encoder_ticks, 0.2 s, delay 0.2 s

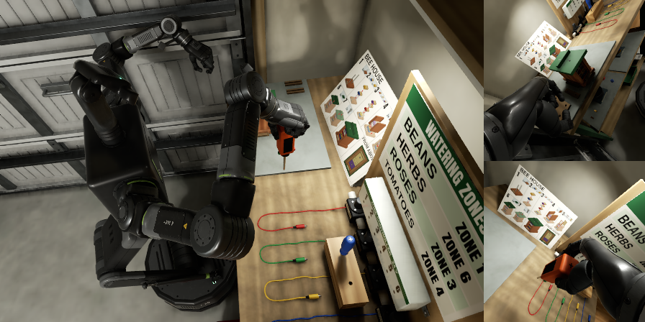R joints 135 42 -95 101 -88 92 -113, 462 -177 359, -1 3 -100, 99 -16 -1, 36, tips 13 20 124, 24 70 125, 7 71 126, -10 43 56, -22 42 51. L joints 119 99 -98 113 118 -71 -34, 353 390 185, 8 -9 -99, -66 74 -12, 10, tips 18 -29 106, 18 -64 108, 6 -43 74, -10 -40 66, -21 -39 59. Torso joints 286. Base. Camera 222 -675 1015, 12 57 -81, 94 -33 -9
3582,2530,973,3199,1047,3099,761,36,13,20,124,24,70,125,7,71,126,-10,43,56,-22,42,51,3403,3170,935,3331,3386,1237,1665,10,18,-29,106,18,-64,108,6,-43,74,-10,-40,66,-21,-39,59,286,0,0,2048

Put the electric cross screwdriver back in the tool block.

3603,2699,957,3229,1036,3117,634,21,17,53,114,22,54,121,6,54,120,-11,42,56,-21,41,51,3404,3170,936,3331,3386,1236,1665,10,18,-29,106,18,-64,108,6,-43,73,-10,-40,66,-21,-39,59,286,0,0,2048
